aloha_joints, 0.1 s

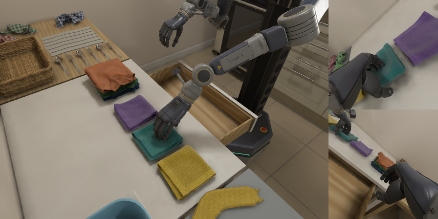R joints -81 -16 80 124 15 -63 3, 468 -199 903, 34 5 -94, 93 13 34, 34, tips 15 22 125, 21 71 125, 4 71 125, -13 72 122, -28 74 109. L joints 12 81 -123 38 80 -28 46, 736 156 806, 7 0 -100, -100 0 -7, 67, tips 15 -6 124, 21 -88 125, 4 -88 125, -12 -87 122, -28 -90 109. Torso joints 560. Base. Camera 1031 567 1415, -40 -58 -71, -82 57 0
[0.216, 1.422, -2.149, 0.656, 1.402, -0.489, 0.801, 0.70, 0.015, -0.006, 0.124, 0.021, -0.088, 0.125, 0.004, -0.088, 0.125, -0.012, -0.087, 0.122, -0.028, -0.090, 0.109, -1.413, -0.282, 1.391, 2.171, 0.268, -1.099, 0.058, 0.35, 0.015, 0.022, 0.125, 0.021, 0.071, 0.125, 0.004, 0.071, 0.125, -0.013, 0.072, 0.122, -0.028, 0.074, 0.109, 0.560, 0.000, 0.000, 0.000]

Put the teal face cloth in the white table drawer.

[0.251, 1.427, -2.133, 0.730, 1.280, -0.495, 0.904, 0.69, 0.015, -0.007, 0.124, 0.021, -0.088, 0.126, 0.004, -0.087, 0.125, -0.012, -0.088, 0.122, -0.028, -0.090, 0.109, -1.410, -0.282, 1.388, 2.171, 0.267, -1.098, 0.058, 0.35, 0.015, 0.022, 0.125, 0.021, 0.071, 0.125, 0.004, 0.071, 0.125, -0.012, 0.073, 0.122, -0.028, 0.074, 0.109, 0.560, 0.000, 0.000, 0.000]
